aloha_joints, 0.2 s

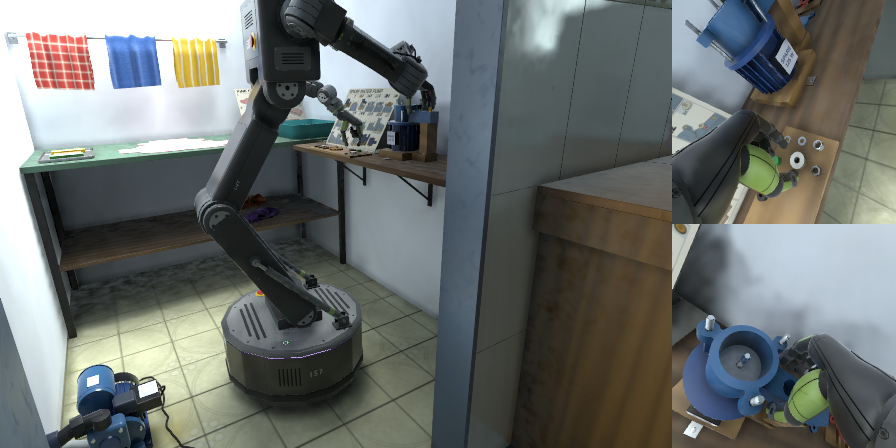R joints 58 10 -62 90 27 -84 55, 543 44 942, 0 6 -100, 99 17 1, 56, tips 15 11 124, 21 82 126, 4 83 126, -13 83 122, -28 85 109. L joints 29 73 -65 120 37 -36 31, 372 256 811, 0 1 -100, -85 52 0, 20, tips 15 -22 124, 16 -71 126, 6 -44 74, -10 -41 66, -21 -39 60. Torso joints 456. Base. Camera -329 -1296 1027, 35 88 -32, 93 -38 -3
[0.504, 1.266, -1.139, 2.102, 0.653, -0.631, 0.536, 0.21, 0.015, -0.022, 0.124, 0.016, -0.071, 0.126, 0.006, -0.044, 0.074, -0.010, -0.041, 0.066, -0.021, -0.039, 0.060, 1.013, 0.167, -1.088, 1.565, 0.474, -1.461, 0.963, 0.58, 0.015, 0.011, 0.124, 0.021, 0.082, 0.126, 0.004, 0.083, 0.126, -0.013, 0.083, 0.122, -0.028, 0.085, 0.109, 0.456, 0.000, 0.000, 0.000]

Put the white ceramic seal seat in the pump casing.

[0.504, 1.267, -1.139, 2.102, 0.654, -0.631, 0.536, 0.21, 0.015, -0.022, 0.124, 0.015, -0.071, 0.126, 0.007, -0.044, 0.075, -0.010, -0.041, 0.066, -0.022, -0.039, 0.060, 1.062, 0.159, -1.053, 1.587, 0.515, -1.530, 0.951, 0.58, 0.015, 0.012, 0.124, 0.021, 0.082, 0.126, 0.004, 0.082, 0.126, -0.013, 0.083, 0.122, -0.028, 0.086, 0.110, 0.456, 0.000, 0.000, 0.000]
